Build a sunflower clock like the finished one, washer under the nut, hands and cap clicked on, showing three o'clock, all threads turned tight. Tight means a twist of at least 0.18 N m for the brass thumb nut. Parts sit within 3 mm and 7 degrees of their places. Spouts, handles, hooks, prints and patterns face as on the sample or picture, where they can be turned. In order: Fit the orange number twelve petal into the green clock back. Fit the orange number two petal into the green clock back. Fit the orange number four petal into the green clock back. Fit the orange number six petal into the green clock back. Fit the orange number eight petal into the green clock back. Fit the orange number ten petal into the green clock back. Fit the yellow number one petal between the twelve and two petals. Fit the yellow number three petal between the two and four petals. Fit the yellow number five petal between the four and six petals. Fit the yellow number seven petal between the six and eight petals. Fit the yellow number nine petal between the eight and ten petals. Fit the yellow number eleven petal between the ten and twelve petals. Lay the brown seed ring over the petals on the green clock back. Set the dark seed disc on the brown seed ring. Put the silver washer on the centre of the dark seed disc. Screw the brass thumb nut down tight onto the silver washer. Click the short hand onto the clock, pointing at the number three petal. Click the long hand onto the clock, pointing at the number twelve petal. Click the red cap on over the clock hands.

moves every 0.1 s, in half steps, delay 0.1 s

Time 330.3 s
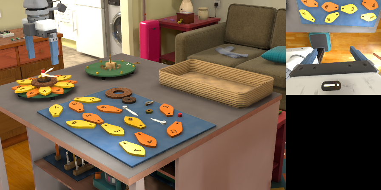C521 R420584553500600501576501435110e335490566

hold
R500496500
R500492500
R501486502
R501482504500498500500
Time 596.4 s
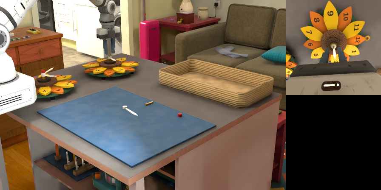C521 R456628737500600500586500550027e410520673

R515492416
R519498403500498500503
R521498394
R520498392
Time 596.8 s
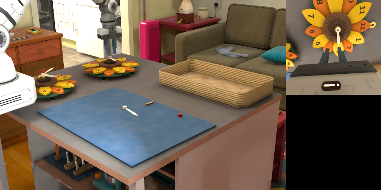C521 R460625720500600500586500551027e412511664

R520500390
R520500390
R520500390498498501500
R520498392
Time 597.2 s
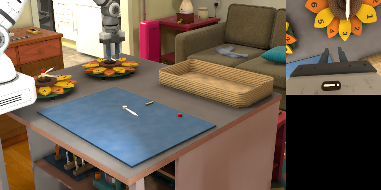C521 R464625697500600501586500551030e414503651

R520498392
R522500389
R522500389
R520500390
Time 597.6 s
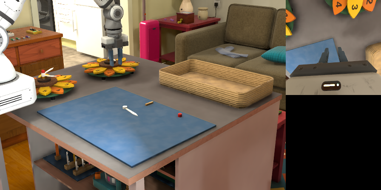C521 R468625673500600500586500552030e416498639

R520498392
R520500390498498501500
R520500390
R520508392
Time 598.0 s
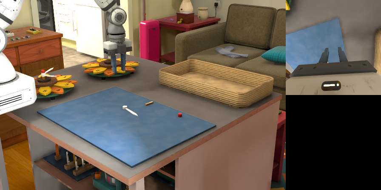C521 R473625650499600500585500552030e418496627

R520520392
R519534396
R518548407499498498500
R513554430
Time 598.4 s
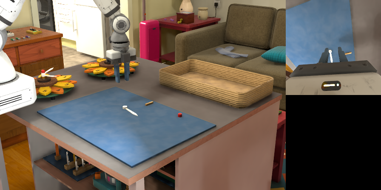C521 R477629627499600500585500553030e423497616

R507554454
R505546474
R503534489
R501518498
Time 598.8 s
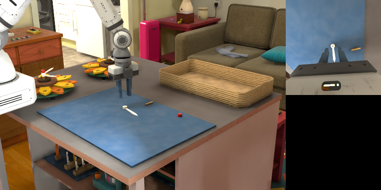C521 R479641615500600500585500553030e431503611

R500506500
R498502501
hold
hold
